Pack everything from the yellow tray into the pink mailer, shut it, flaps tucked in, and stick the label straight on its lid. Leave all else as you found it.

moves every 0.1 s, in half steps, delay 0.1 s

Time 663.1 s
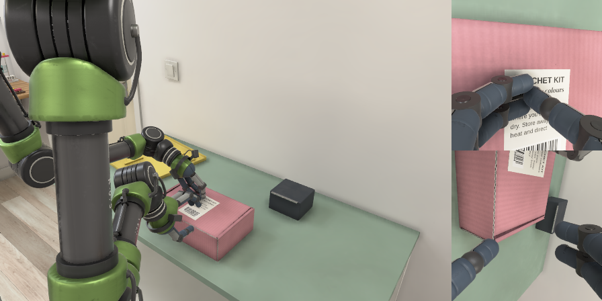C526 R479645443550553568514417554050t500466645i512533646m488533647e458605328 L479662490551586498565460436000t500506644i512497646m488496644e379609439

L451504434
L470504457m500498501
L485502480t500499500
L494502492
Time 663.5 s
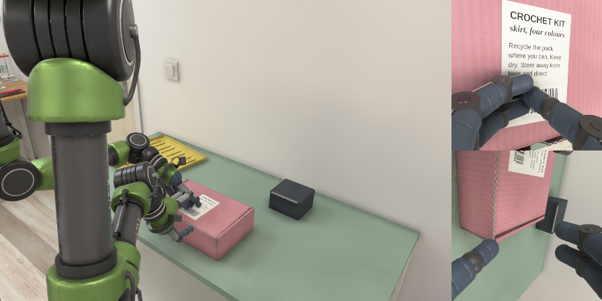C526 R478645442550553568514417554050t500466645i512533646m488533647e458605328 L472663481551586498565460436000t500506644i512497646m488496644e372610432

hold
hold
Lt500498499
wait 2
R497500497
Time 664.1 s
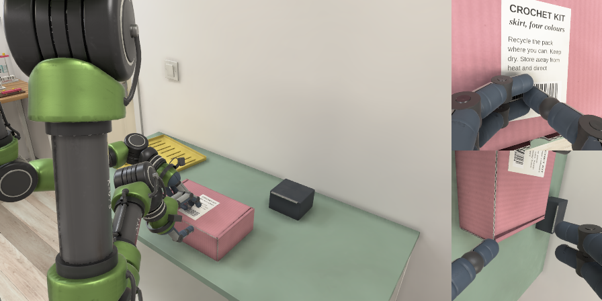C526 R479645442550553568514417554050t500466645i512533646m488533647e458605328 L471663480551586498565460436000t500505644i512497646m488497644e372610432

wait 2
Lt500498500
hold
L497500497
L493480499t500504501i500496500m500493502
L488454505t500518501i500483501m500484502
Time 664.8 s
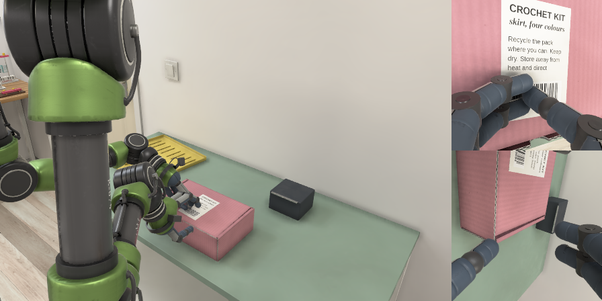C526 R478646442550553568514417554050t500466645i512533646m488533647e458605328 L471662480551586497565460436000t500505645i512496646m488495645e372610431

L472434531t500523501i500478500m500481501
L453426560t500525500i500474500m500476500
L437428585t500517500
L432432594m500489500
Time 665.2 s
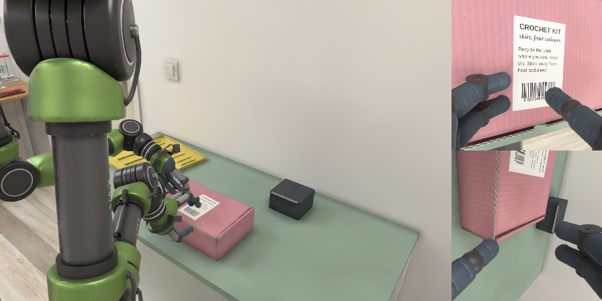C526 R478645442550553568514417554050t500466645i512533646m488533647e458604328 L464650489551586497565459436042t500531646i512471647m488472646e373610433

L437442588
L447452573
L464468546
L482484522t500499499
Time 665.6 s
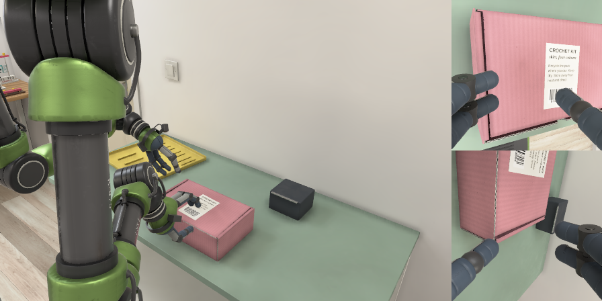C526 R478646443550553568514417554050t500466645i512533646m488533647e458604328 L455642503551586497565459436050t500535646i512467646m488468646e375609439

hold
hold
hold
hold
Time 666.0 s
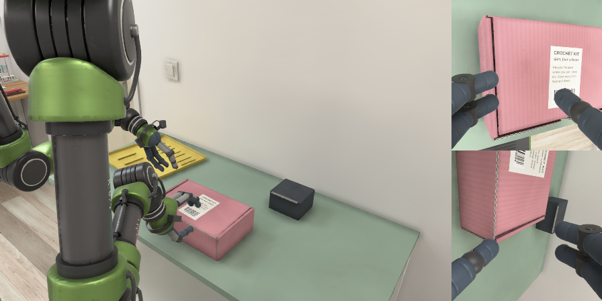C526 R478645442550553568514417554050t500466645i512533646m488533647e458604328 L454641504551586497565460436049t500534645i512467646m488468646e375609440

hold
hold
hold
hold
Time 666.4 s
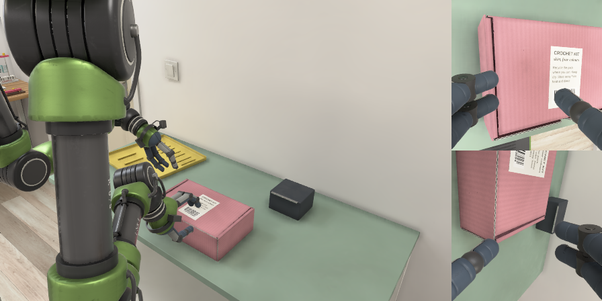C526 R478645442550553568514417554050t500466645i512533646m488533647e458604328 L454641504551586497565460436049t500534645i512467646m488468646e375609440

hold
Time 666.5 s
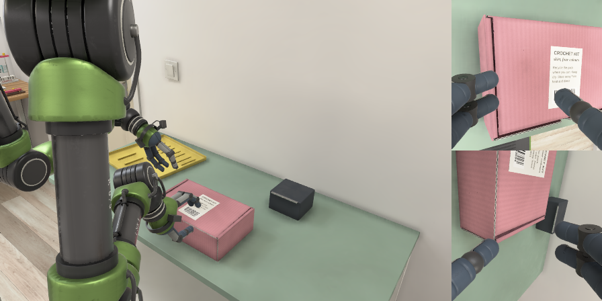C526 R478645442550553568514417554050t500466645i512533646m488533647e458604328 L454641504551586497565460436049t500534645i512467646m488468646e375609440

hold
hold
hold
hold
L498498499
done
